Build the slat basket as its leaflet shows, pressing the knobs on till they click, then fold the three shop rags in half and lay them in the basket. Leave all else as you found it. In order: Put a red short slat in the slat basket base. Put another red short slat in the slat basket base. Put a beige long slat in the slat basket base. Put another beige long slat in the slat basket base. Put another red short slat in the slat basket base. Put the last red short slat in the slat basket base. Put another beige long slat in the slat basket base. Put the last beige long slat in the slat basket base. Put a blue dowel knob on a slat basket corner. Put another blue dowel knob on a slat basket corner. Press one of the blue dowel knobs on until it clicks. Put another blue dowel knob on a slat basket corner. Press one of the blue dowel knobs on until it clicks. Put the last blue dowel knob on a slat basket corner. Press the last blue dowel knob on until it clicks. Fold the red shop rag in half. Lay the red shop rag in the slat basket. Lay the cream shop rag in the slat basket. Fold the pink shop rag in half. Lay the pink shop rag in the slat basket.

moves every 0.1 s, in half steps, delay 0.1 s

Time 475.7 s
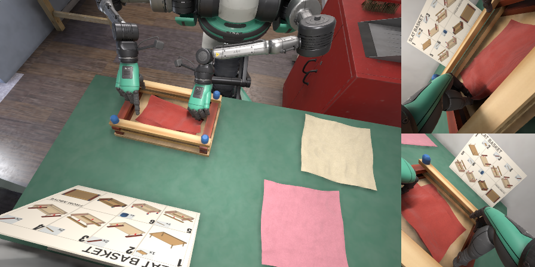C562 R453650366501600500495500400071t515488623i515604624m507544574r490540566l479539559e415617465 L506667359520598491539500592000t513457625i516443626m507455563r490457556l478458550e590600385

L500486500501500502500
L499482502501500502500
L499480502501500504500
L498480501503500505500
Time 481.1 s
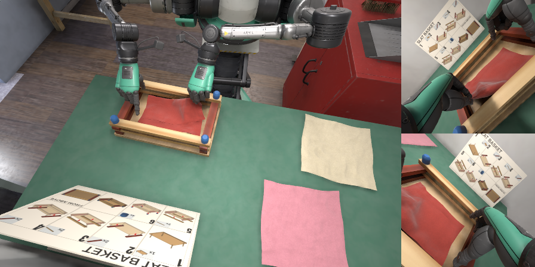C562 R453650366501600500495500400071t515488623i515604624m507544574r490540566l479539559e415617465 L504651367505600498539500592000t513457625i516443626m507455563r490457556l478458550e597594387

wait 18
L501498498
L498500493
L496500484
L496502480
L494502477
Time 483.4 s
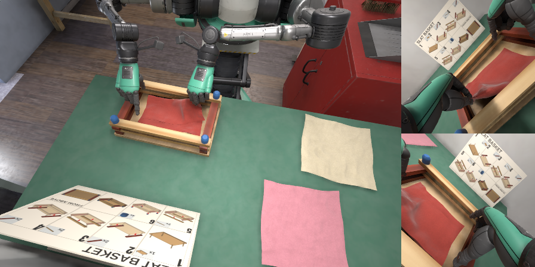C562 R453650366501600500495500400071t515488623i515604624m507544574r490540566l479539559e415617465 L503651365505600498539500592000t513457625i516443626m507455563r490457556l478458550e597594387

L494502477
L495502475
L495502475
L494502477
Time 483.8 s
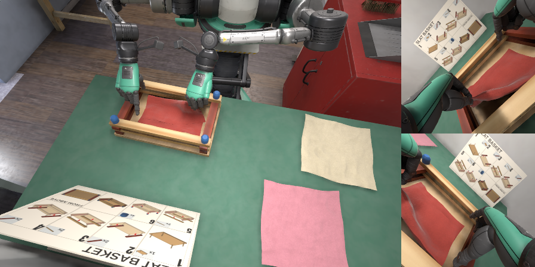C562 R453650366501600500495500400071t515488623i515604624m507544574r490540566l479539559e415617465 L502652360506600498539500592000t513457625i516443626m507455563r490457556l478458550e596596386

L495500475
L495500475
L494502477e494502500
L495502484e493496502
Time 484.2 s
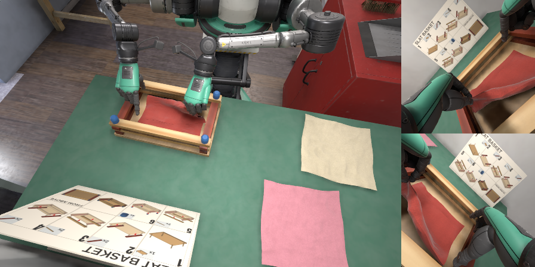C562 R453650366501600500495500400071t515488623i515604624m507544574r490540566l479539559e415617465 L501652355506600498539500592000t513457625i516443626m507455563r490457556l478458550e594597386

L497500491
hold
hold
hold
hold
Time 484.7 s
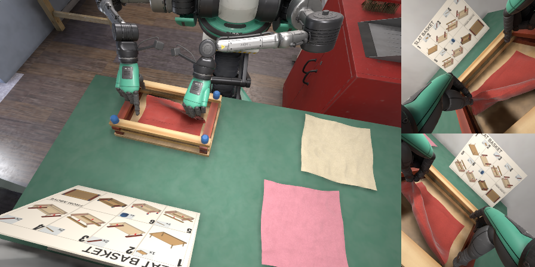C562 R453651366501600500495501400071t515488623i515604624m507544574r490540566l479539559e415617465 L500653353505600498539500592000t513457625i516443626m507455563r490457556l478458550e593597386

hold
hold
L501498502
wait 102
R502500501t500503501i499499500
R502502501t500505502i499497501
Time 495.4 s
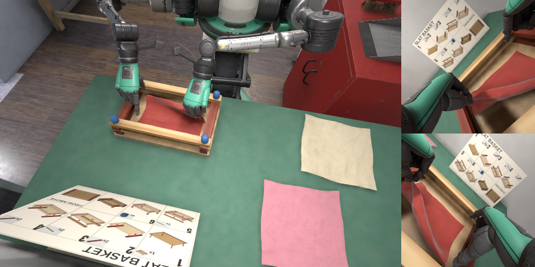C562 R453650366501600500495500400071t515488623i515604624m507544574r490540566l479539559e415617465 L500652353505600498539500592000t513457625i516443626m507455563r490457556l478458550e593597386

R504504501t500508502i500496501
Rt500515503i500491502m500500498r500500497l500500498
R501504502500498500500t500504500i500497500m499500500r499500500l500500501
R501504502t500502501i500497501r500500499l500500501
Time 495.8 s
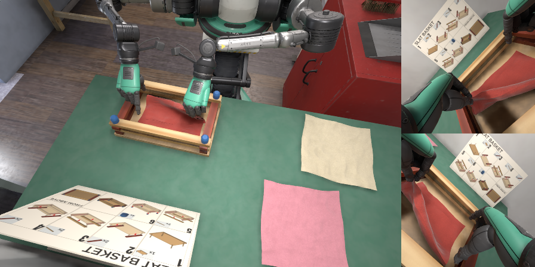C562 R453651366501600500495501400059t515496625i515598626m507544574r490540566l479539559e415617465 L500652353505600498539500592000t513457625i516443626m507455563r490457556l478458550e593597386

R504506501t501508501i501490501m500500498r500500498l500500499
R504504501t500498499i500498499m500500501r500500501l500500501
R504504501t500501498i500502498l500500501
R503504503t500501498i500504498m500500502r500500502
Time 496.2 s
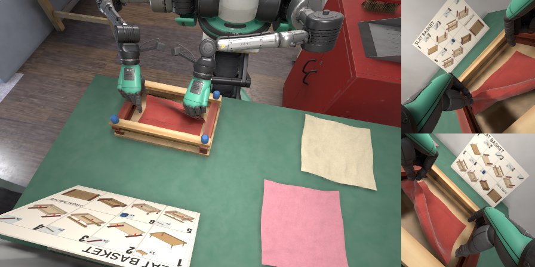C562 R454652366501600501495501400047t515504627i515588627m506544572r490540564l479539558e415617466 L500652353505600498539500592000t513457625i516443626m507455563r490457556l478458550e593597386

R503504503500498500500t500500499i500498499
R503506503t500503500i500495500
R504506501t500504500i500494500
R504506501t500504500i500494500
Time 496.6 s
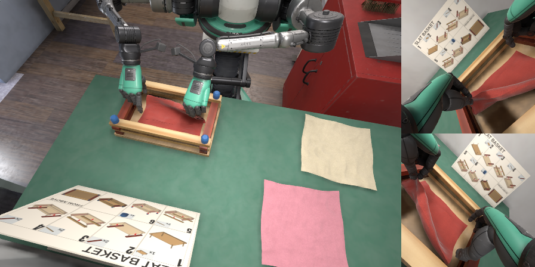C562 R454653367501600500496500400049t515503625i515590625m506544574r490540566l478539560e415617466 L500652353505600498539500592000t513457625i516443626m507455563r490457556l478458550e593597386

R504504501t500503500i500494500
R503504503t500503500i500494500
R503504503500498500500t500503500i500495500
R503506503t500506500i500495500
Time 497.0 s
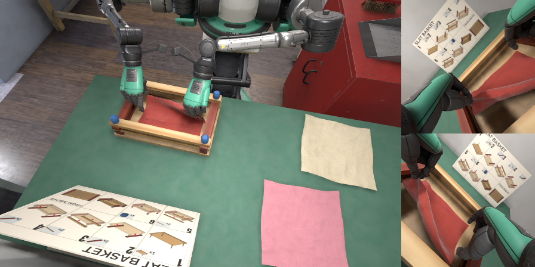C562 R455655367501600501496501400041t515507625i515583625m506544574r490540566l478539560e415618466 L500652353505600498539500592000t513457625i516443626m507455563r490457556l478458550e593597386

Rt500501500i500498500
R502504501t500507499i500491499m500500498r500500498l501500498
R504504501t499500500i500498500m501500500r500500499l501500500
R504506501t500505500i500496500m500500501r500500501
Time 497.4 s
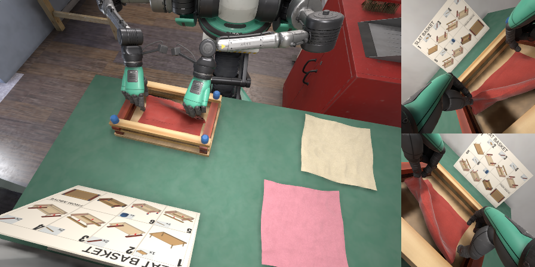C562 R455656367501600501497501400034t515512625i515577625m506544574r490540566l479539560e415618466 L500652353505600498539500592000t513457625i516443626m507455563r490457556l478458550e593597386

R504504501t500504500i500497501m500500501r500500501l500500501
R504504501500498500500t500507500
R503504503t500510500i500496500
R501506502t500506500i500494500
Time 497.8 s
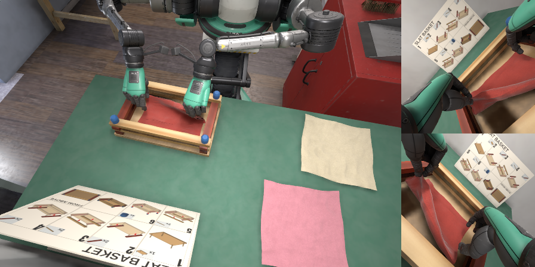C562 R456657368501600501498501400026t515517624i515572626m506544574r490540566l479539560e415618466 L500652353505600498539500592000t513457625i516443626m507455563r490457556l478458550e593597386

R502508501t500504500i500494500
R504510501t500504500i500495500
R504510501t500504500i500494500
R502510501t500507500i500494500
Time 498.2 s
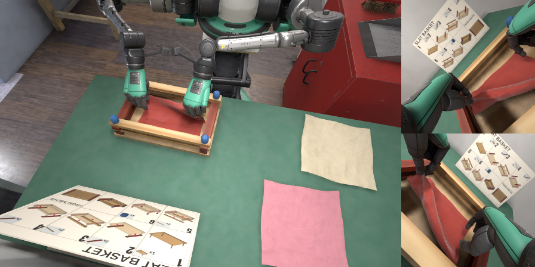C562 R457659368501600501498501400016t515524625i516566626m506544574r490540566l479539560e415618466 L500652353505600498539500592000t513457625i516443626m507455563r490457556l478458550e593597386

R502510501t500505500i500494500
R502512501t500505500i501494500
R502512501t500505500
R502512501t500505500i501494500
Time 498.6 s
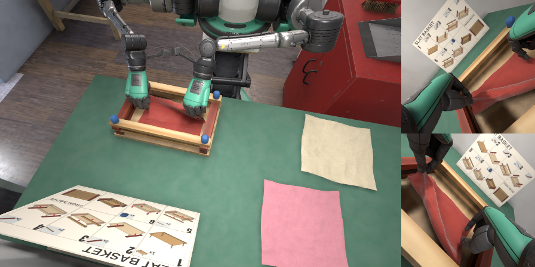C562 R457661368501600501498501400006t515531625i516559626m506544574r490540566l479539560e415618467 L500652353505600498539500592000t513457625i516443626m507455563r490457556l478458550e593597386

R502512501t500505500i501494500
R502510501t499505500i500494499
R502506501t500505500i500496499
R502504501t500505500
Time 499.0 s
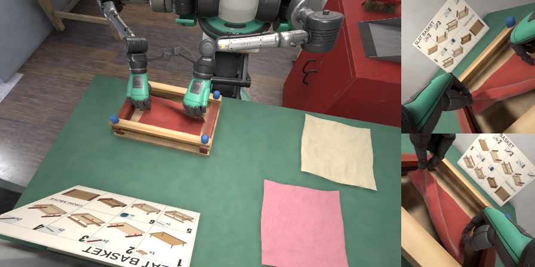C562 R457664368501600501498501400000t515537625i517552626m506544574r490540566l479539560e415619466 L500652353505600498539500592000t513457625i516443626m507455563r490457556l478458550e593597386

R500504500t500504499i500498499
R500504500t501510496i502490496m500500498r500500498l500500498
R499510502t501512496i502487496m500500497r500500497l501500497
R499514502t501504499i501495499m500500497r500500497
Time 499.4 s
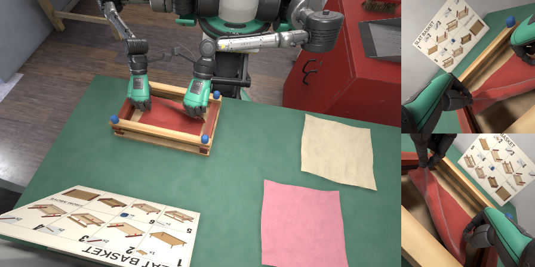C562 R457665368501600501498501400000t515540624i517551625m506544574r490540566l479539560e415619466 L500652353505600498539500592000t513457625i516443626m507455563r490457556l478458550e593597386

R500514500m500500497r500500497l501500497
R501510498m500500497r500500497
R499508496t502515495i503485494m500500497r500501498l500501498
R497508491t503525489i504476488m500500497r500501498
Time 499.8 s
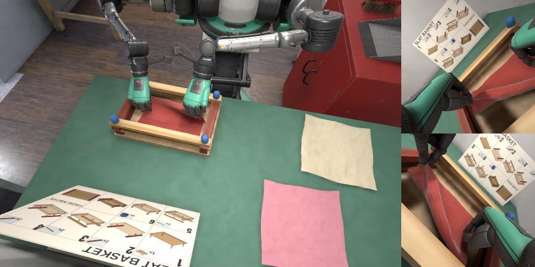C562 R457667368501600500498500400000t515539625i517550625m506544570r490540562l479539556e415619466 L500652353505600497539500592000t513457625i516443626m507455563r490457556l478458550e593597386

R496508486t504530486i506472485m500500497r500501498l500501498
R495508482m500500497r500500497l500500498 L499500498
R493508481m500500497r500501497l500500498
R493508481m500501498l500501498
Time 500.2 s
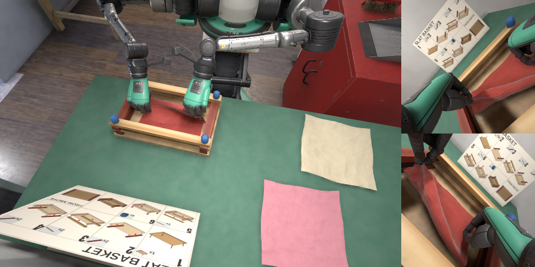C562 R457667365501600501498501400000t513540624i517548625m506544566r490541559l479541554e415619464 L501652353505600497539500592000t513457625i516443626m507455563r490457556l478458550e593597386

R493508481t506530486m500501498
R493506481r499501499l500501499
R495504482r499501499
R496502486t506529487
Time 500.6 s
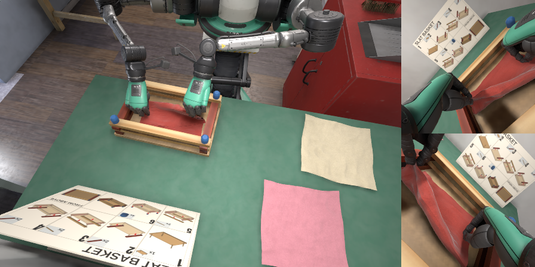C562 R456667362501600501498501400000t512541624i517548625m506545563r490542557l478542552e415618461 L500652353505600497539500592000t513457625i516443626m507455563r490457556l478458550e593597386

R498494493t506522491i504481490m500500502r500500502l501499501
R499486498t504510497i501494497m500499507r501497503l501499504
R501480504t503496500i499509501m500500508r500499505l501498507
R502480513t502499500i499505501m500500506r500499504l500499504
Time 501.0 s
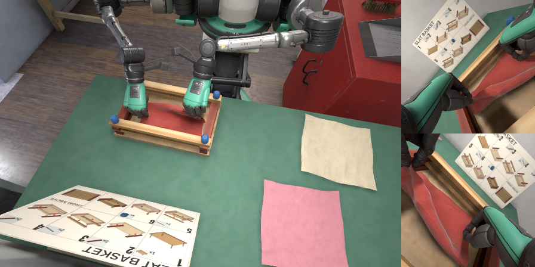C562 R455666360502600501498501400000t513541624i517549625m506544566r490541558l479541553e415618459 L500652353505600498539500592000t513457625i516443626m507455563r490457556l478458550e593597386

R503482518t502493500i499509500m500500505r500500503
R503482518t501497500i500503500r500500502l500500502
R503484518t500492500i499507500r500500502l500499502
R505484518t500497500i500503500r500500502l500500502
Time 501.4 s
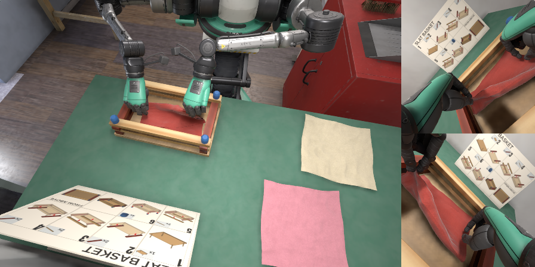C562 R456662363501600500498500400000t515536624i516557625m506544574r490540563l478540557e415618462 L500652353505600498539500592000t513457625i516443626m507455563r490457556l478458550e593597386

R505484518t500493500i499507500r500500502l500500501
R503484518t500494500i499507500r500500502
R502488515
R501492511t500497500
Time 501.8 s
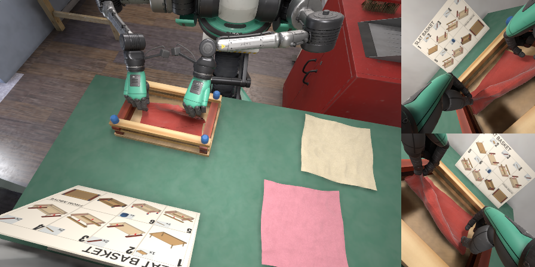C562 R457659366501600500498500400010t515529624i515564625m506544574r490540565l478539559e415618465 L500652353505600498539500592000t513457625i516443626m507455563r490457556l478458550e593597386

R503496505
hold
hold
R500498500
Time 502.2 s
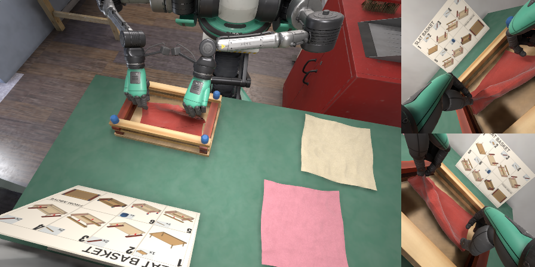C562 R457658368501600500498501400014t515527624i515567625m506544574r490540566l478539560e415618466 L500652353505600498539500592000t513457625i516443626m507455563r490457556l478458550e593597386

hold
R501502504
R501504509
R500508515
R499510516
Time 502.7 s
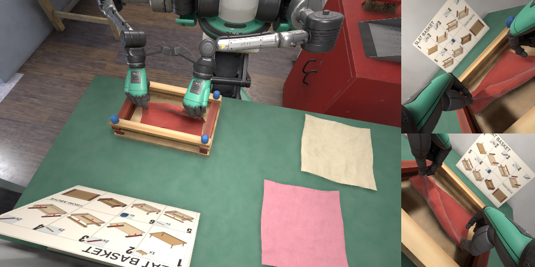C562 R457658369501600501498501400014t515527624i515567625m506544574r490540566l478539560e415618467 L500652353505600498539500592000t513457625i516443626m507455563r490457556l478458550e593597386

R500514513
R501516509
R501518504
R499518502
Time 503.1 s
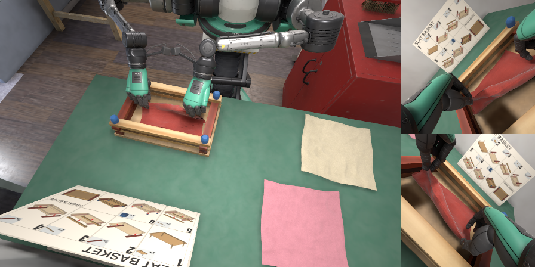C562 R457661371501600501498501400014t515527624i515567625m506544574r490540566l478539560e415619470 L500652353505600498539500592000t513457625i516443626m507455563r490457556l478458550e593597386

R500518500
R500516500
R500514500
R499510502
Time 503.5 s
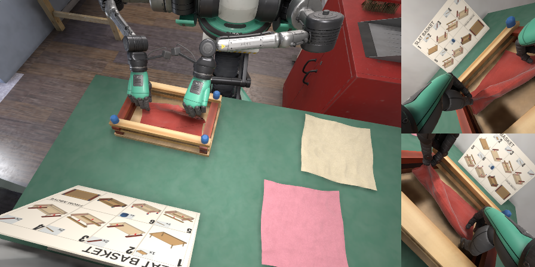C562 R457665371501600501498501400014t515527624i515567625m506544574r490540566l478539560e415619470 L500652353505600498539500592000t513457625i516443626m507455563r490457556l478458550e593597386

hold
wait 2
R502502501t500505500i500495500
hold
R500502500t500505500i500495500
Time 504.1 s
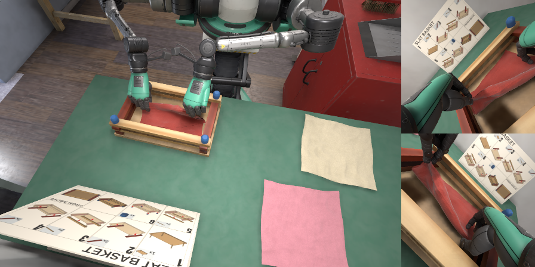C562 R457666371501600501498501400013t515527624i515566626m506544574r490540566l478539560e415619470 L500652353505600498539500592000t513457625i516443626m507455563r490457556l478458550e593597386

Rt500504500i501494500
R500500500t500504500i501494500
Rt500504500i501494500
Rt500504500i501494500
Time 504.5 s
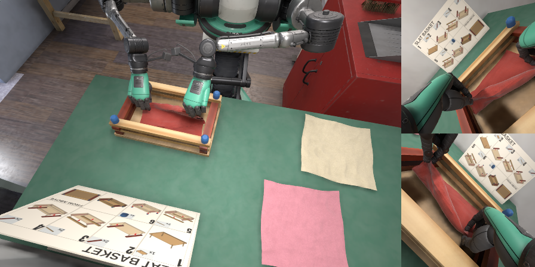C562 R457667371501600501498501400003t515533624i516559626m506544574r490540566l478539560e415619470 L500652353505600498539500592000t513457625i516443626m507455563r490457556l478458550e593597386

Rt500504500i501494500
Rt500504500i501493499
Rt500505500i501493498
Rt500507500i501493498
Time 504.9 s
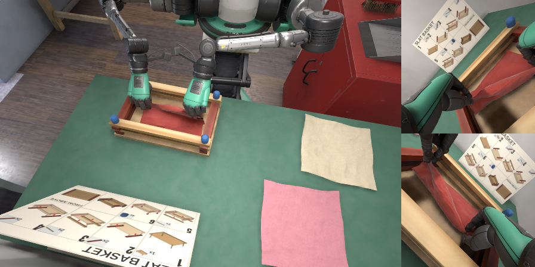C562 R457666371501600501498501400000t515535625i517554626m506544574r490540566l478539560e415619470 L500652353505600498539500592000t513457625i516443626m507455563r490457556l478458550e593597386

Rt500505499i500495499
Rt501516494i502484494m500500498r500500498l501500499
Rt503527489i505474488m500500497r500500497l501500497
Rt504533485i506470484m500500497
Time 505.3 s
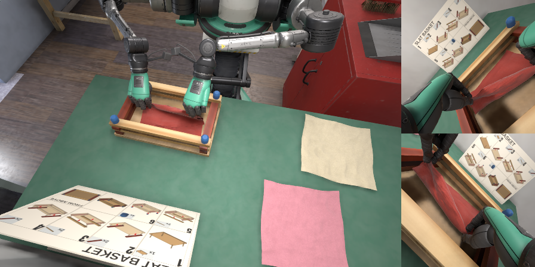C562 R457666371501600501498501400000t514536626i517551626m506544574r490540566l478539559e415619470 L500652353505600498539500592000t513457625i516443626m507455563r490457556l478458550e593597386

Rm500500497r500500497l501500497
Rm500500497r500500497
Rm500500497l500500498
Rm500500497r500500497l500500498
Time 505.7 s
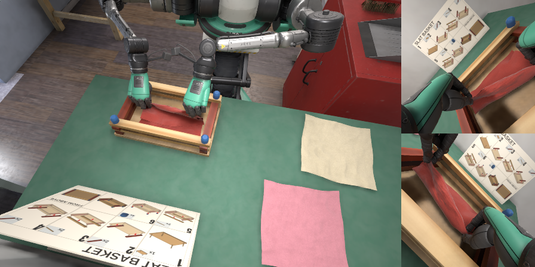C562 R457666371501600501498501400000t514537625i517551625m506544570r490540562l479540556e415619470 L500652353505600498539500592000t513457625i516443626m507455563r490457556l478458550e593597386

Rm500500497l500500498
R500498500m500500497r500501497l500501498
R498494499m500500497l500501498 L500498500501500502500
R499490498500502500500m500500497l500501498 L502498501
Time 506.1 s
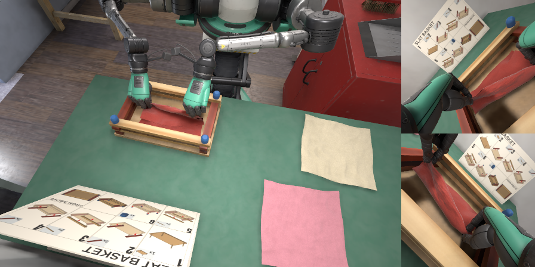C562 R457666371501600501498501400000t515537625i517551625m506544566r491540559l479540553e415619470 L500652353505600498539500592000t513457625i516443626m507455563r490457556l478458550e593597386

R497486497m500501498r499501499 L502498501501500504500
R497482497499504502500r499501499l500501499 L502496501501500504500
R497482497 L502496499501500504500
R497480495500502500500r500501499 L502494499501500504500
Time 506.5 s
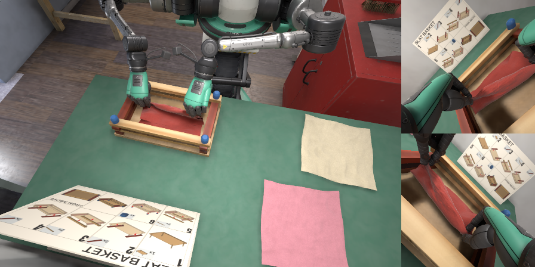C562 R456664371501600501496501400000t515537625i517551625m506545563r490541557l478541551e415619470 L500652353503600498539500592000t513457625i516443626m507455563r490457556l478458550e595597386

R496478493500502500500r500502499 L502494499
R496476493 L502490501
R497472491 L500486500
R497470491 L501484498
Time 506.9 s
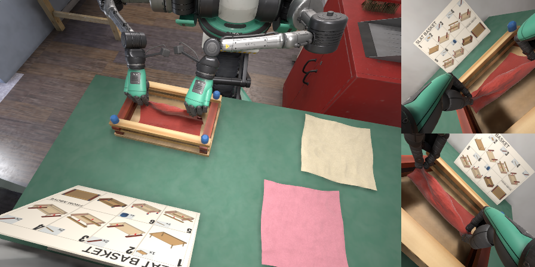C562 R456660369501600501495501400000t515537625i517551625m506545563r490543556l478542551e415618468 L501651353501600499539501592000t513457625i516443626m507455563r490457556l478458550e596597386

R497468489 L501484498
R495468488 L502484499502500501500
R497468489 L502482499
R497468489 L501482496
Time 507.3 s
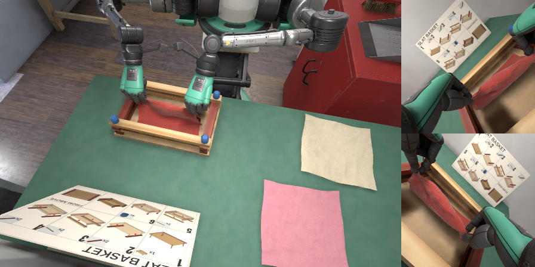C562 R455653367501600501495501400000t515537625i517551625m506545563r490543556l478542551e415617466 L501647353501600499539501592000t513457625i516443626m507455563r490457556l478458550e596596386

R497464489 L501478496
R495462488 L499474496
R495460488 L500470494
R495460488 L499466491
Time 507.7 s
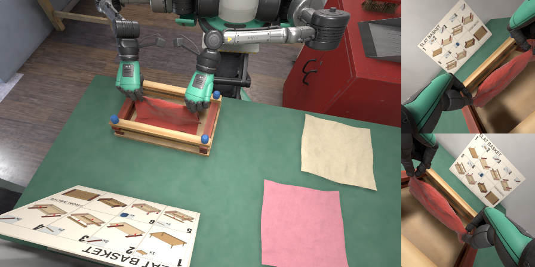C562 R454646365501600500495501400000t515537625i517551625m506545563r490543556l478542551e415616462 L501643352501600500539500592000t513457625i516443626m507455563r490457556l478458550e596595386

R497460489 L499466491e496484505
R498458487e499490491 L498466493e496482507
R498458487 L500464494
R497460489 L500466492
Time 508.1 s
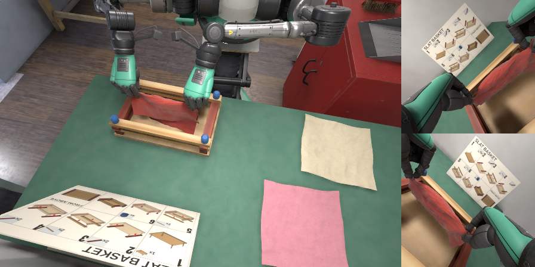C562 R453637362501600500495500400000t515537625i517551625m506545563r490543556l478542551e416614459 L501636350500600499539500592000t513457625i516443626m507455563r490457556l478458550e595592388

R498460487 L499466489
R495460488 L499468491
R497464491 L499470496
R498474493 L499478496
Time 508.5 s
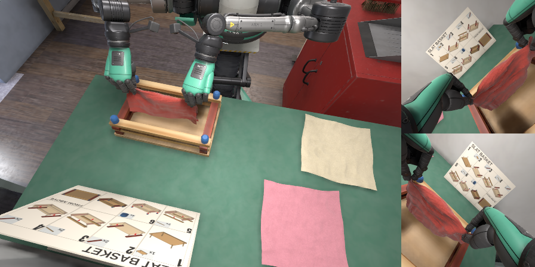C562 R453629359501600500495501400000t515537625i517551625m506545563r490543556l478542551e416612454 L500629348501600500539500592000t513457625i516443626m507455563r490457556l478458550e594590388

R499484496 L501488498
L501494498
R500498500
hold
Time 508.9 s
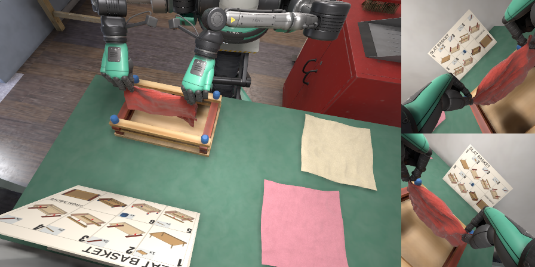C562 R453626358501600501495501400000t515537625i517551625m506545563r490543556l478542551e417611452 L500626348501600500539500592000t513457625i516443626m507455563r490457556l478458550e594589389

hold
hold
hold
hold
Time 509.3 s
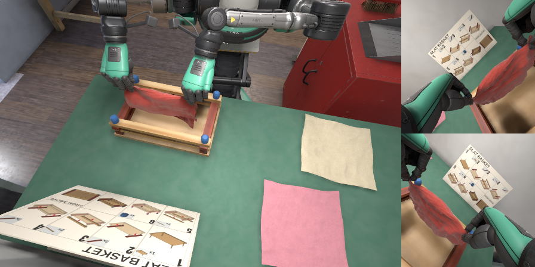C562 R453626358501600500495500400000t515537625i517551625m506545563r490543556l478542551e417611452 L500626348501600499539500592000t513457625i516443626m507455563r490457556l478458550e594589389

hold
hold
hold
hold
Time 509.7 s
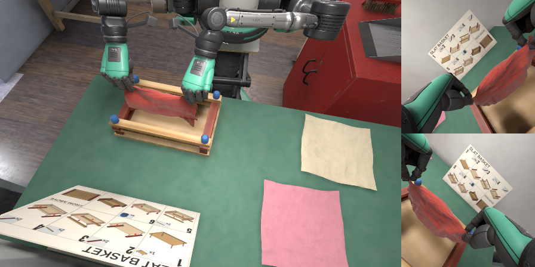C562 R453626358501600500495501400000t515537625i517551625m506545563r490543556l478542551e417611452 L500626348501600499539500592000t513457625i516443626m507455563r490457556l478458550e594589389

hold
hold
hold
hold
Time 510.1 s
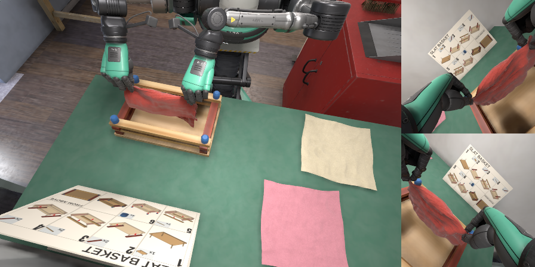C562 R453626358501600500495501400000t515537625i517551625m506545563r490543556l478542551e417611452 L500626348501600499539500592000t513457625i516443626m507455563r490457556l478458550e594589389

hold
hold
hold
hold
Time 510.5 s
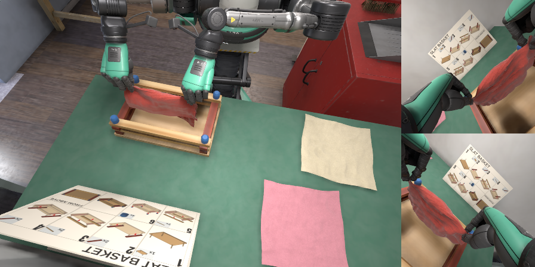C562 R453626358501600500495501400000t515537625i517551625m506545563r490543556l478542551e417611452 L500626348501600499539500592000t513457625i516443626m507455563r490457556l478458550e594589389

hold
R501502498 L500502500
R499506496 L501504498
R496512493 L499508496
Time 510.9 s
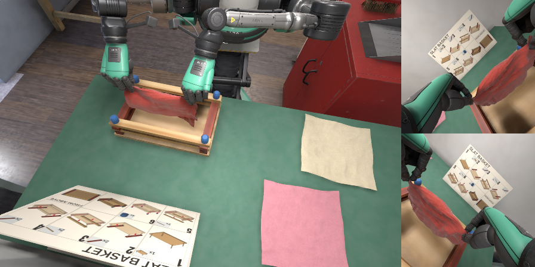C562 R453626358501600500495500400000t515537625i517551625m506545563r490543556l478542551e417611452 L500626347501600499539500592000t513457625i516443626m507455563r490457556l478458550e594589389

R495516490 L500510494
R495520488 L500514494
R496522486 L500514492
R496522486 L500514492
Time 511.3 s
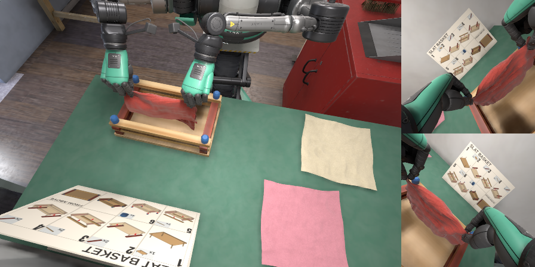C562 R452630356501600501495501400000t515537625i517551625m506545563r490543556l478542551e417612451 L500629346501600499539500592000t513457625i516443626m507455563r490457556l478458550e593591388

R496522486 L500514492
R493522488 L500514492
R493522488 L500514492
R495520488 L500514494
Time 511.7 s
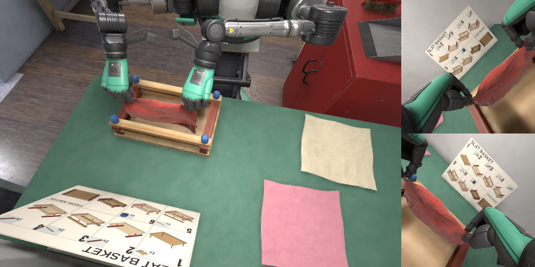C562 R451635353501600501495501400000t515537625i517551625m506545563r490543556l478542551e417613450 L500632344501600499539500592000t513457625i516443626m507455563r490457556l478458550e593592388

R495520488 L500514494
R496518493 L501514496
R497518497 L502514501e504498499
R499516504e498496506 L505514506
